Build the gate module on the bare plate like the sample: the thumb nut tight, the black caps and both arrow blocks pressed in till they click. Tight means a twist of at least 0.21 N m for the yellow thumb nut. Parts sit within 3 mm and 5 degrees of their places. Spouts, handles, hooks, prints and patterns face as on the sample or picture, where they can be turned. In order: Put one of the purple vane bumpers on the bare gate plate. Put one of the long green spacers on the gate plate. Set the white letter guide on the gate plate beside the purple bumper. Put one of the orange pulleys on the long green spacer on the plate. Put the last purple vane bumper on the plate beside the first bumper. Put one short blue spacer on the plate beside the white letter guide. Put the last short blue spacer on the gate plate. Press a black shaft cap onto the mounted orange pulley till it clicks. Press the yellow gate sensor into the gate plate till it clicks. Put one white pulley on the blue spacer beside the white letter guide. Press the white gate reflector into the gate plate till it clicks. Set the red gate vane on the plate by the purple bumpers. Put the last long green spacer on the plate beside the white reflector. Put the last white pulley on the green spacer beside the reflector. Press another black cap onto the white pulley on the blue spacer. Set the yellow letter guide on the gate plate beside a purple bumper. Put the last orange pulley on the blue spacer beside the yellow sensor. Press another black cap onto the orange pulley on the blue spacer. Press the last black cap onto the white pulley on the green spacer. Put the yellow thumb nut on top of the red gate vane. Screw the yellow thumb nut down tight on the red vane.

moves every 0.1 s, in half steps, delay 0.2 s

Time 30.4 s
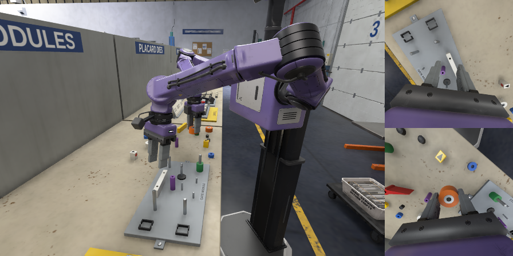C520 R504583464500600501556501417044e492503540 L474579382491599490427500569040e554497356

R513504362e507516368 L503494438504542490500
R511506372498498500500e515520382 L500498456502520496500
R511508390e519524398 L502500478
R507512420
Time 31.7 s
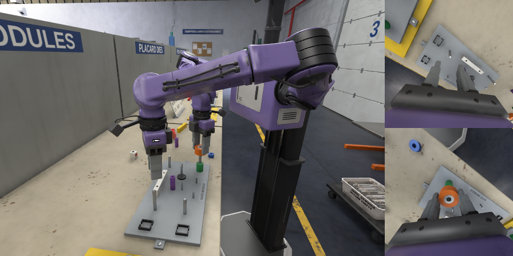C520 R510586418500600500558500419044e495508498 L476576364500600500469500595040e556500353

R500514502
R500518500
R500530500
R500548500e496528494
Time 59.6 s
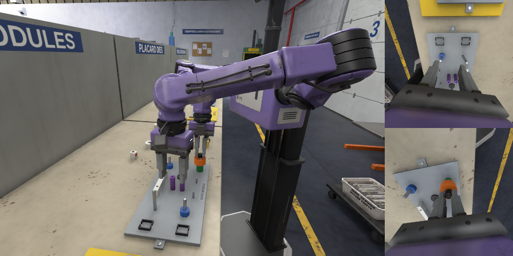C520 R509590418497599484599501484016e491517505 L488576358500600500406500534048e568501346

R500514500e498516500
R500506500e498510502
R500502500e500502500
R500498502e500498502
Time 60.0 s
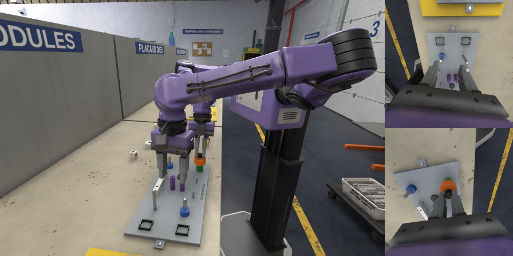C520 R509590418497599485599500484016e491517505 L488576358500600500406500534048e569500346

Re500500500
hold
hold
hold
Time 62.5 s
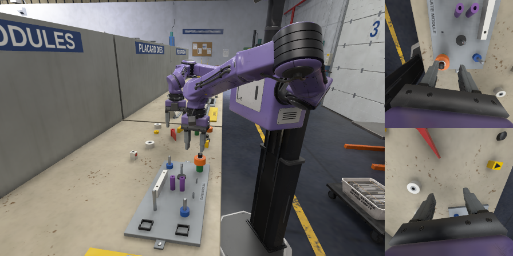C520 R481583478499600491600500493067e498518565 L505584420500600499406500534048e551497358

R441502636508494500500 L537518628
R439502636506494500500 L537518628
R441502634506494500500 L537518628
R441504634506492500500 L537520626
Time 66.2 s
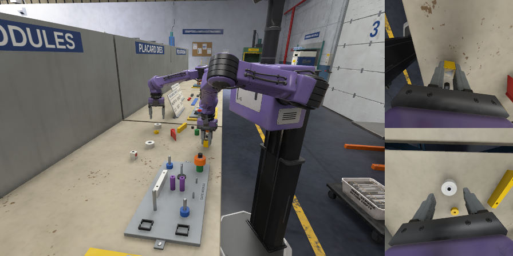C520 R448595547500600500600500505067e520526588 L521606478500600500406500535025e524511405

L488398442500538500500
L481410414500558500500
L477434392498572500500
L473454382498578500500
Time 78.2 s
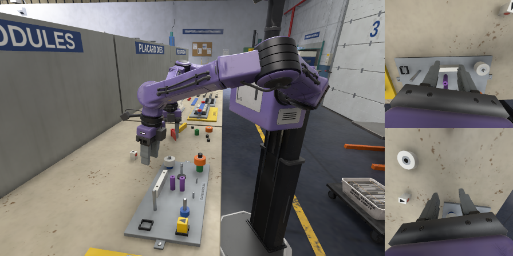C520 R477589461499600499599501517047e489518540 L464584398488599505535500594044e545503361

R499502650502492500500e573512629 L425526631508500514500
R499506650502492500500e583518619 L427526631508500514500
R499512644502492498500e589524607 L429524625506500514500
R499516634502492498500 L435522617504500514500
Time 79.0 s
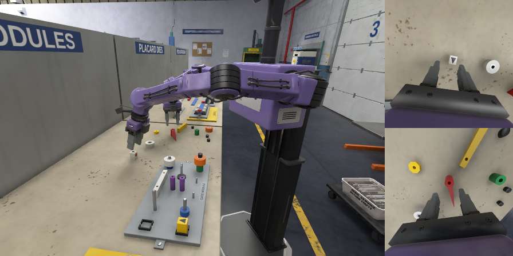C520 R475592510500600499596500527047e514524583 L439593441474596510536500593044e524518396

hold
hold
hold
L500516500
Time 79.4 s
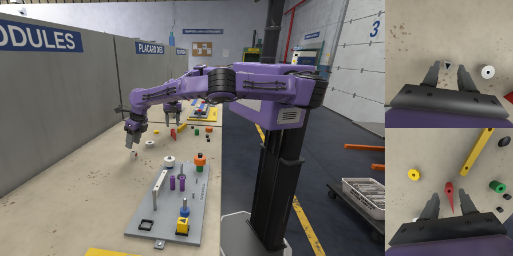C520 R475595515500600500596500528047e517525586 L436594446473596511536500593044e523521402

L500534500
L500554498
L500558496
L502548498
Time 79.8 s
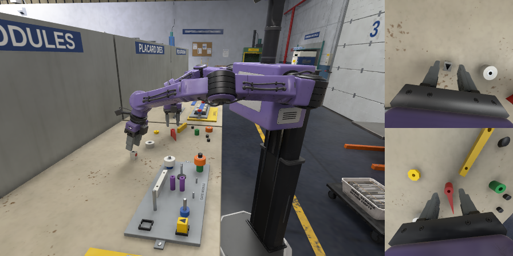C520 R475595515500600500596500528047e517525586 L436598446473596511536500593044e523522402

L502532500
hold
hold
hold
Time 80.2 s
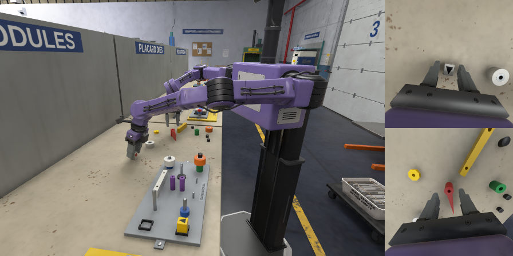C520 R475595515500600500596500528047e517525586 L436606445473596511536500593044e522528403

L500500498500500500460
L500502498500500500460
L500502500500500500468
hold
hold
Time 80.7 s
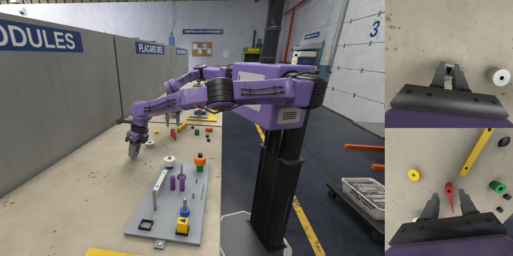C520 R475595515500600500596500528047e517525586 L436606445473596511536500593021e523528403

hold
L500484500
L500460500
L502422494
L506400482500498500500
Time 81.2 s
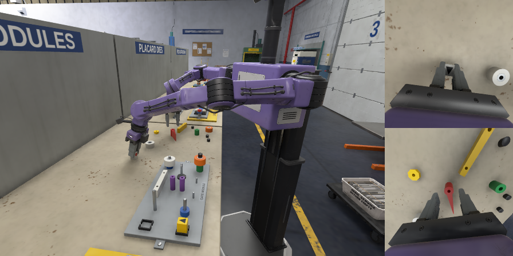C520 R475595515500600500596500528047e517525586 L436605445472596511536500593021e523528403

L518404444500496500500
L531430406500494500500
L541464372500492500500
L545486358500492498500
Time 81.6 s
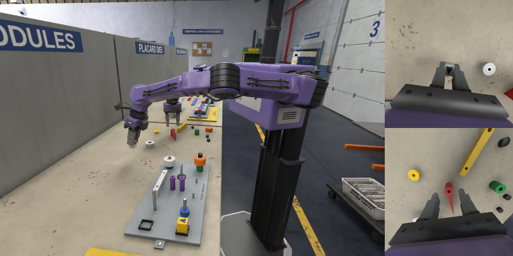C520 R475595515500600500596500528047e517525586 L438588440472595510534500594021e524517397

L547498354502492498500e555472390
L547502354500492498500
L547502354500490498500
L547502354500490498500
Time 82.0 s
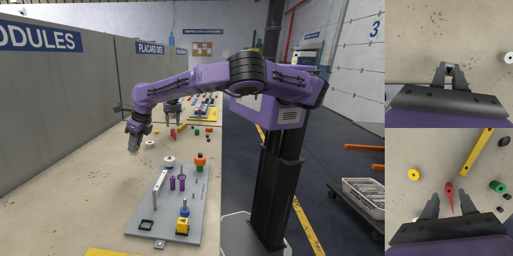C520 R475595514500600500596500528047e517525586 L447585414471595509529500596021e533509375

L547502354500490498500
L547502354500492500500
L547500354500492500500
L547500354500492500500
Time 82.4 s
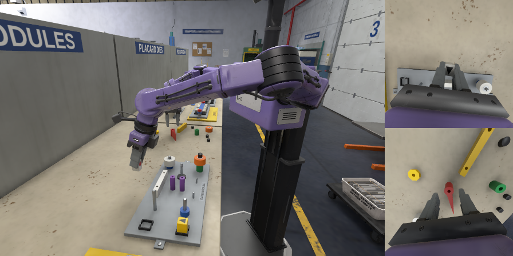C520 R475595515500600500596500528047e517525586 L456585388471595508523499597021e546507359

L547506356498490498500
L543518364498490498500
L533544398
L521568436
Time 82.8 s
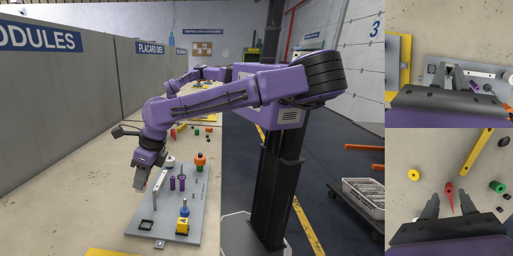C520 R475595515500600500596500528047e517525586 L465586361470595506518500598021e560509347

L508568474
L502550492
L500524500
hold
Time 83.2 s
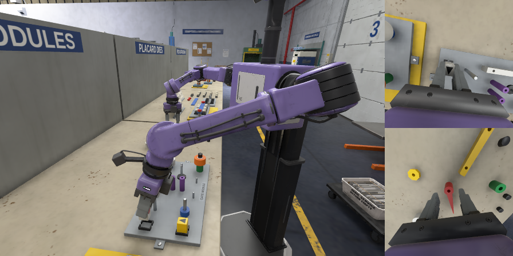C520 R475595515500600500596500528047e517525586 L469597350471596505516500599021e564514344

L500500500
hold
hold
R500518500 L500504500
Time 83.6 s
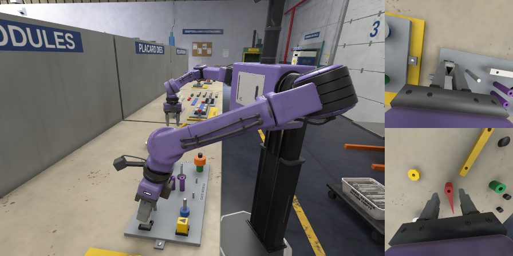C520 R475595515500600500596500528047e517525586 L470599350471596505516500599021e563515344

R500536500 L502510500
R500556500 L502516500
R498562500 L502518500
R500554500 L500520500
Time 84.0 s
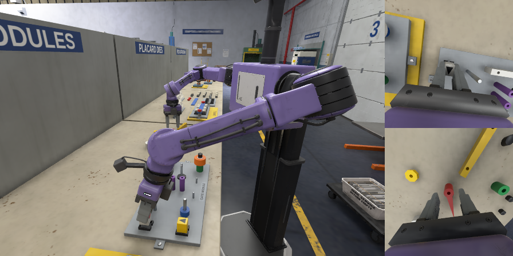C520 R475599515500600500596500528047e517526585 L470600350471596505516500599021e563516344

R500536502500500500460 L498522500
R498518500500500500460 L496524500
R498508500500500500464 L496522500
L496526500
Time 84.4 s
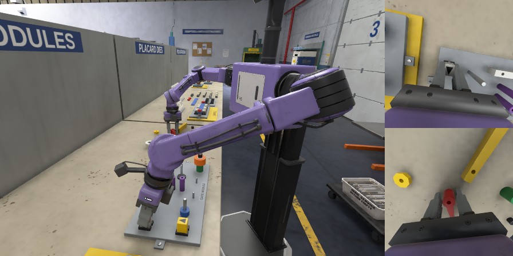C520 R475608515500600500596500528025e515528584 L470603350471596505516500599021e562517344

R498506498 L496530500
hold
hold
hold
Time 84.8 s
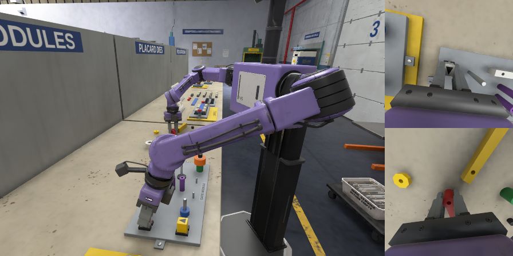C520 R475608515499600500596501528025e514528584 L470603350470595504516501599021e562517344

L498518500
L500506500
L500500500
L500498500
hold
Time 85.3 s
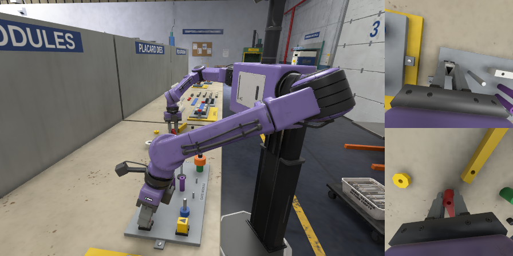C520 R475608515500600500596500528025e514528584 L470603350470595504516500599021e562517344

hold
L500498500
hold
hold
L498494500
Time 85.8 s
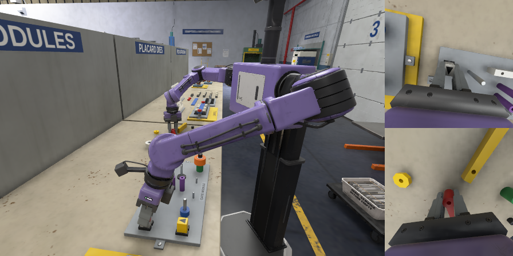C520 R475608515500600500596500528025e515528584 L470603350471595505516500599021e563517344

L498490502
L498486502
L498490502
L498498500
L498508500
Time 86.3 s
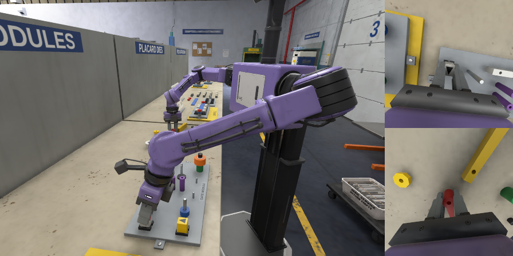C520 R475608515500600500596500528025e515528584 L470601350471596505516500599021e563516344

L498514500
L500516500
hold
L498504500500500500514
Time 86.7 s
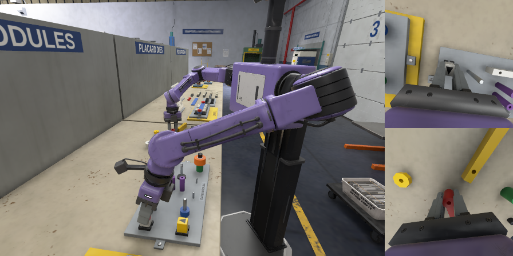C520 R475608515500600501596500528025e514528584 L470602350471596505516500599021e563516344

hold
hold
hold
hold
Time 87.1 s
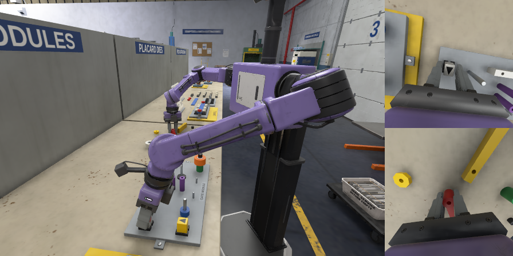C520 R475608515500600501596500528025e514528584 L470603350471596505516500599035e563517344

hold
L500482500
L500466500500500498500
L502460500496500482500
L504472500494500464500
L500490500492500456500
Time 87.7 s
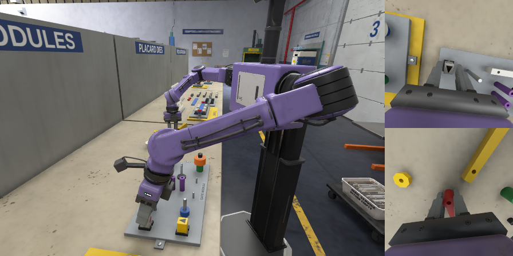C520 R475608515500600501596500528025e515528584 L470599350472596505516500599035e563516344

L500506502492500458465
L500510502494500472500
hold
hold
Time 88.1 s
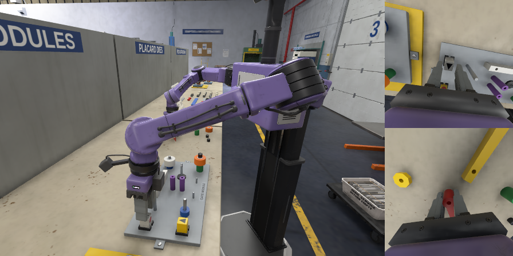C520 R475608515500600501596500528025e514528584 L470597350497600501516499599017e552513351

hold
L498500500
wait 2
L498500500
hold
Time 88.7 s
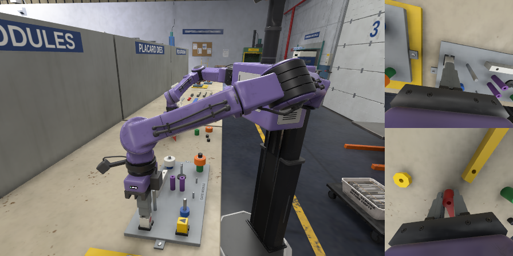C520 R475608515500600501596500528025e514528584 L471597350500600500516500599000e549513354

L498504500
L498510500
L498514500
L500516500
L500518502
L500522502
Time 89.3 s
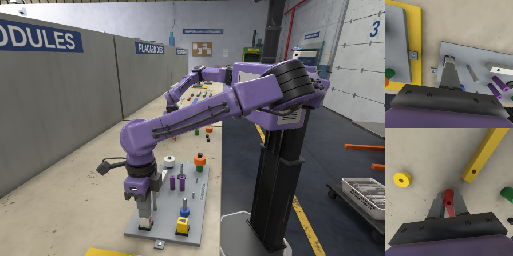C520 R475608515500600501596500528025e514528584 L470599350500600500516500599000e549514354

L500528500
L500530500
hold
hold
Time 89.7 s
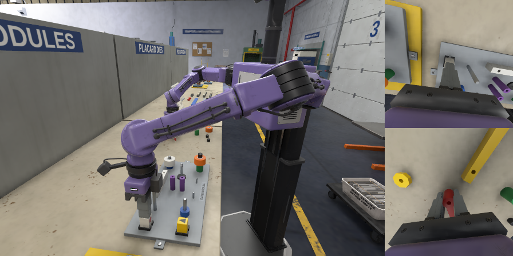C520 R475608515499600500596501528025e514528584 L470599350499600500516500599000e548515354

R494502496 L494506496500500500510
L494506496500500500505
hold
hold
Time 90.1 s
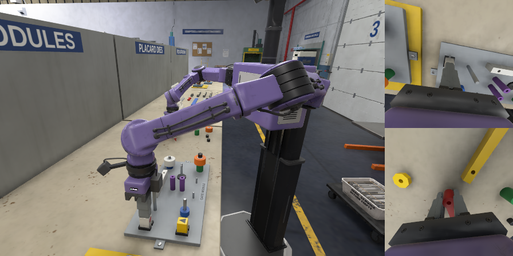C520 R475608515500600500596500528025e514528584 L470599350499600499516501599009e548515354

R500502500 L498508498500500500500
hold
hold
L500504494
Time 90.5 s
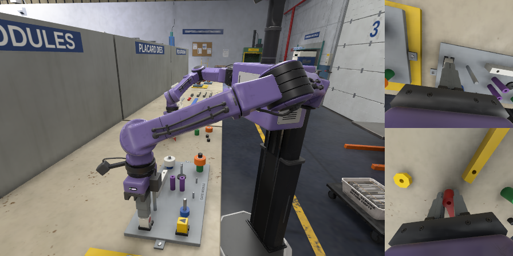C520 R475608515500600500596500528025e514528584 L470599350500600500516500599000e548514354

L502500492498500500536
hold
hold
hold
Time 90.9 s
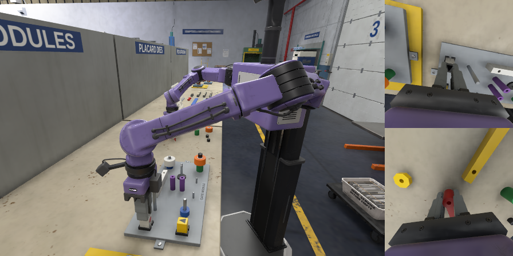C520 R474608515500600501596500528025e514528584 L470599349500600500516500599030e549514354

L500502502
L500516500
L500532500
L500536500
